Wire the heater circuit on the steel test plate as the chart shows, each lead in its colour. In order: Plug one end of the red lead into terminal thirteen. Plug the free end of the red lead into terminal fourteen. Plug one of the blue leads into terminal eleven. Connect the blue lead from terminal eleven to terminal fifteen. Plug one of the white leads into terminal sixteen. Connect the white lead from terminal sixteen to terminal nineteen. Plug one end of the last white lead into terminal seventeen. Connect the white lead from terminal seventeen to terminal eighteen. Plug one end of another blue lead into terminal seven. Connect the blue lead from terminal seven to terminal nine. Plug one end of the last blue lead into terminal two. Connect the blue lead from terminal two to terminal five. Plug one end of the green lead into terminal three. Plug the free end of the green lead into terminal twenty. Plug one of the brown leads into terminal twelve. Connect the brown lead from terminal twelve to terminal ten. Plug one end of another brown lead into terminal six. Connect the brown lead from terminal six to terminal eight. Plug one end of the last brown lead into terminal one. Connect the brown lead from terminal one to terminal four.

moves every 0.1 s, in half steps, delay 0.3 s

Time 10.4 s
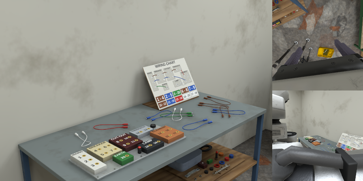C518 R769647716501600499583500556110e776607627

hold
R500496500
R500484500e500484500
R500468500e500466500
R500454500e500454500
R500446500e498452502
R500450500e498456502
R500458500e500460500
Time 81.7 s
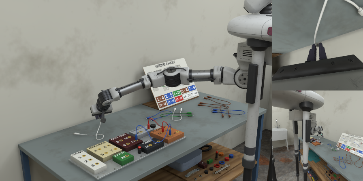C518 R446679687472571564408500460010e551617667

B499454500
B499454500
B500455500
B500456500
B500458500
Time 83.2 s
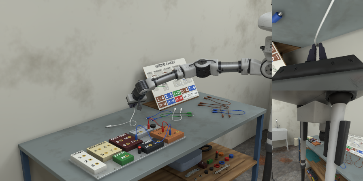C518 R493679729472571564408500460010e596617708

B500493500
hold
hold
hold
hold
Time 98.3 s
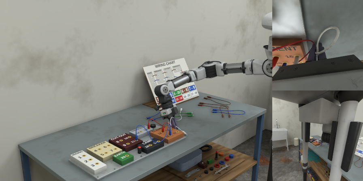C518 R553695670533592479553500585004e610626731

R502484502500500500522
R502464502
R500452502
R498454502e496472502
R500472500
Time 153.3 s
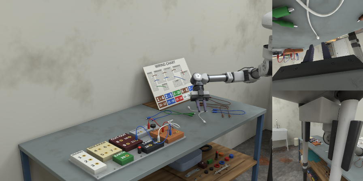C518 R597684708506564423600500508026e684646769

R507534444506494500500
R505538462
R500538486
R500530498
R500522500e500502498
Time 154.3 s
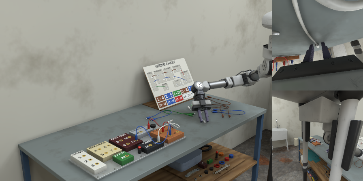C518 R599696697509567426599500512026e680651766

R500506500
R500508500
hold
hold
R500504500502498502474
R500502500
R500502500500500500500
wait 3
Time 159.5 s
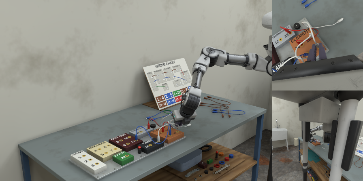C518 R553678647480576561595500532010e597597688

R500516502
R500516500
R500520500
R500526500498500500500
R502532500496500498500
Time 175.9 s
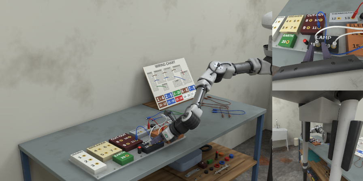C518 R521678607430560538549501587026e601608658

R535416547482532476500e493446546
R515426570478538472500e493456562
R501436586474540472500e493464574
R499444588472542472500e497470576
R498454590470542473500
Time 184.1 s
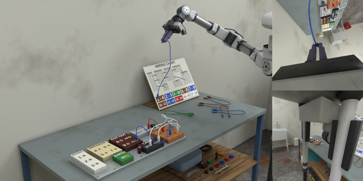C518 R539579719446567449569500428010e649586764

hold
hold
hold
hold
hold
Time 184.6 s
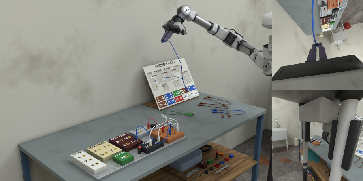C518 R539579719446567449569500428010e649586764

hold
B500502500
B500505500
B500509500
B500513500
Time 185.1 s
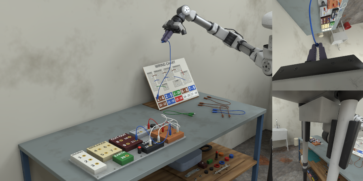C518 R539579719446567449569500428010e649586764

B500518500
B500521500
B500525500
B500528500
B500531500
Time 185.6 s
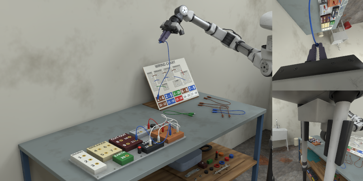C518 R534579714446567449569500428010e643586759

B501533500
B501536500
B500538500
B500541500
B500542500
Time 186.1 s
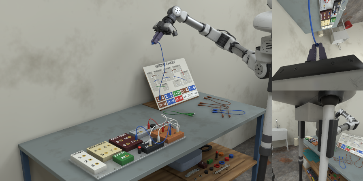C518 R521579703446567449569500428010e631586748

B501544500
B500545500
B500546499
B500546499
B501546500
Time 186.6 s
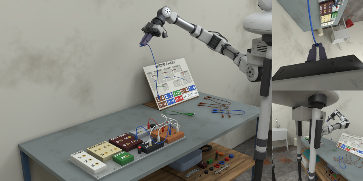C518 R504579688446567449569500428010e614586733

B501545500
B500545500
B500544500
B500543500
B501541500
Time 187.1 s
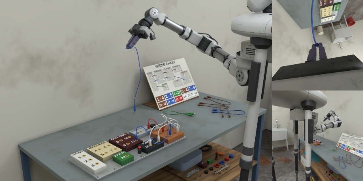C518 R487579672446567449569500428010e596586717

B500539500
B500536500
B500534500
B501532500
B500529500
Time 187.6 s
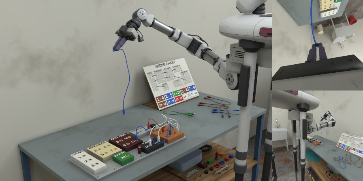C518 R471579657446567449569500428010e581586702

B500525500
B500521500
B500518500
B500514500
B500511500
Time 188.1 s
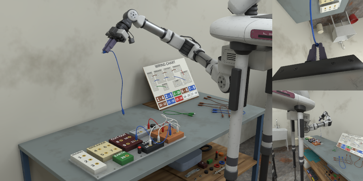C518 R460579647446567449569500428010e570586692

B500507500
hold
hold
hold
hold
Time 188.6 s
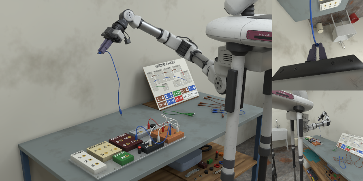C518 R456579644446567449569500428010e566586689

hold
hold
hold
hold
hold
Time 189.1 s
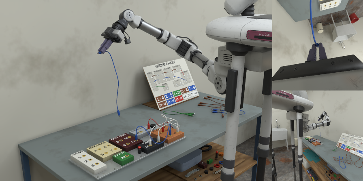C518 R457579644446567449569500428010e566586689

hold
hold
hold
R498502494506492494500
R494506488514484486500
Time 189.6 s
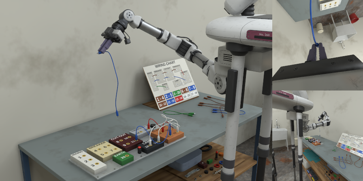C518 R457579644446567449569500428010e566586689

R484516484522474480500
R478530484530468475500
R472550492536462473500
R468566503540460475500
R462584517542460479500
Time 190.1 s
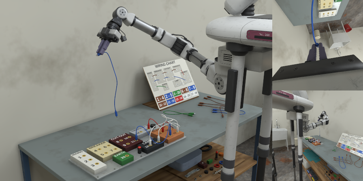C518 R454582642464580452580500441010e554580680

R459596529542462481500
R457608539540466485500
R457614545540468489500
R459618549538470493500
R461618545538470495500e467542455
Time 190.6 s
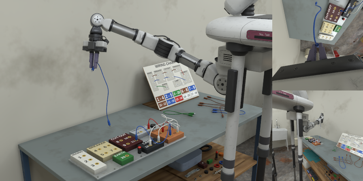C518 R444604647494597477596499472010e532580656

R469620533540468499500e486540498
R482614516540466501500e505536532
R502602490538466501500e521524552
R519586466536468503500
R537570441534470507500
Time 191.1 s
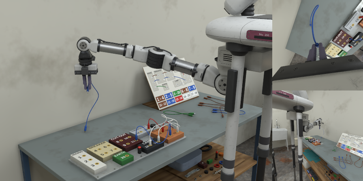C518 R436634656500599512600500500010e525591650

R553554419530472507500
R566538401526476506500e518478518
R572526393524478506500e510472502
R574522391520480506500e498476488
R576526391518482504500e488488478
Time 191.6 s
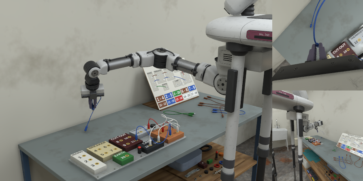C518 R446652640489591539597501526010e532590661

R574536395518484504500e479496466
R572548399518484506500e471506455
R562564411516486506500e467520451
R549580429512488506500e465538451
R531578457508492504500e473540464
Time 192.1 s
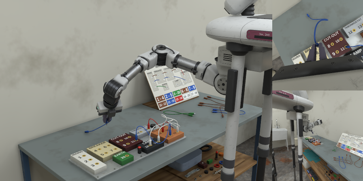C518 R466661613476582552591500542010e528587655

R516562478e482534478
R506538492
hold
hold
hold
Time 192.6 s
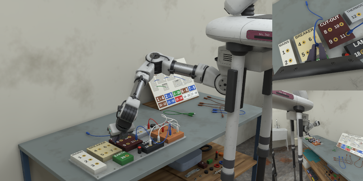C518 R474678602470577556588500547010e522596646

hold
hold
hold
R498512502
R496524504502500502500
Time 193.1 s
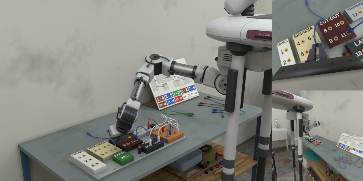C518 R474678602470577556588500547010e522596646

R498526502
R500518500
R500516500
R500520500498500500500
R500528500
R500536502496498496500e500516504
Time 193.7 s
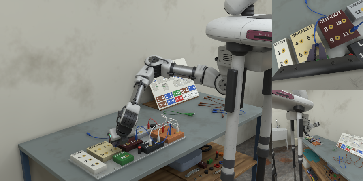C518 R473682603469577556588501547010e522599646

R500532502e500510502
R500522502496500498500
R500518502
R500512502496500498500
R500506500498500498500
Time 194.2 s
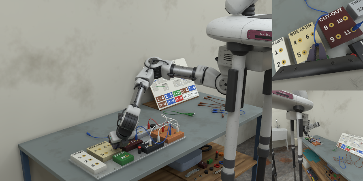C518 R473685603469576557588501547010e521601645

R500500500
hold
R500498500
hold
hold
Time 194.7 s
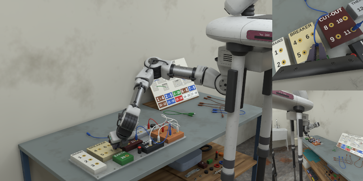C518 R473685603469577556588501547010e521600646

R500500500500500500516
hold
hold
hold
hold
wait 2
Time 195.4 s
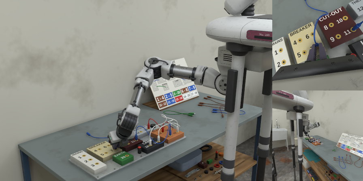C518 R473685603469577556588501547024e521601646

hold
R506484488
R512464474500498500500e498476488
R517442462498492498500e502462492
R515430464494482496500e510456504
R500440486486466490500e527458540
R484460512482452486500e545466575
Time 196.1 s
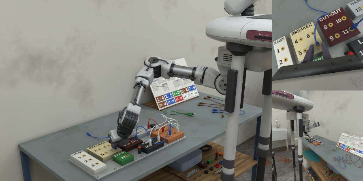C518 R475680599469577555587501548026e521596644

R473474530480444484500e555478587
R469480533482442482500e557490585
R469482533484442478500e553498573
R469486533486442476500e545506559
R469488535488442476500
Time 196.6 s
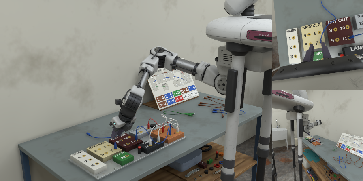C518 R473668599462587531563500577026e532588661

R469490535492442476500
R469494533496442474500
R469496533498442474500
R469498533500442474500
R469500535504442474500e472516474
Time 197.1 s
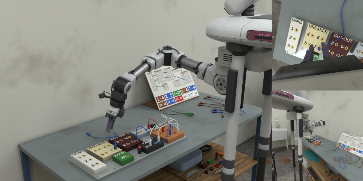C518 R465664608474597504516500599026e540593672

R469502533506442472500e463512459
R469504531510442474500e459512451
R469506531512442476500e459510445
R469506533514442476500
R469504533516442478500
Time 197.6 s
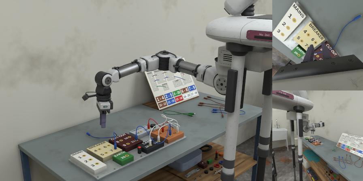C518 R456664617499600499465500594026e532598664

R469506533520440480500
R467508531522440484500
R467510531524442484500
R469514533524442488500e479500452
R467516531526442490500
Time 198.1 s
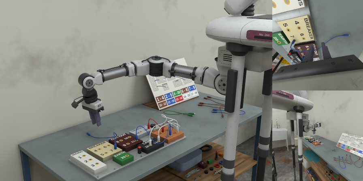C518 R448665625515597518422500563026e522601648

R467516531528442494500
R467522529528442496500
R467524531528442498500
R467526531526442500500
R469528531526442504500e508490524
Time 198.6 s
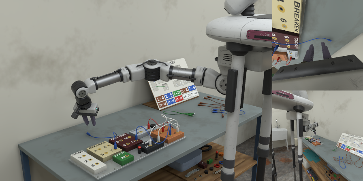C518 R439669633507589546401500516026e519602639

R469532529526442506500
R472534528524446508500
R474536524520452510500
R482534518514464508500
R488530510508476506500
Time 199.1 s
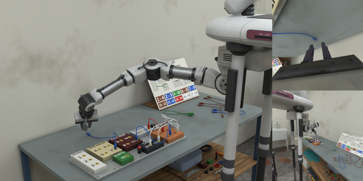C518 R431676642476575562407500464026e521601645

R494518506504488504500
hold
hold
hold
R504504518502500500500
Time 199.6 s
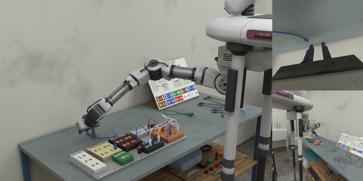C518 R427683645457567561418500442026e523603649

R509510538502500502500
R513516560504500502500e519518540
R515520570504500504500e521522544
R515528566504500504500e521514536
R513532554
R507534530502500500500
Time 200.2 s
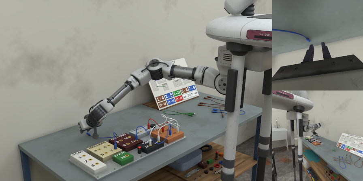C518 R429686654456565562418500442026e526606656

R504534512e502532506
R500528500
R500520500e502532504
hold
R500512500
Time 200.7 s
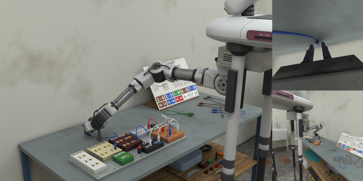C518 R431694664456563563418500442026e528611659

hold
hold
R500508500498500498474
R498504500
hold
hold
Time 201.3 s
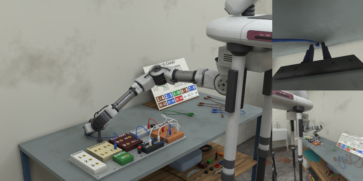C518 R432694664455563564418499443026e529613660

hold
hold
hold
hold
R502482502
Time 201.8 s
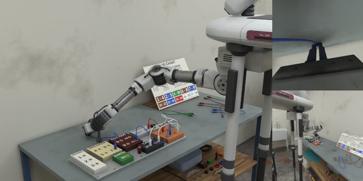C518 R431694663455563563418499442010e529613660

R506460500
R518444486488502492500
R535446469474506484500
R553456457462508475500e525454530
R563468447455510469500e527466530
R569472441451510469500e529478533
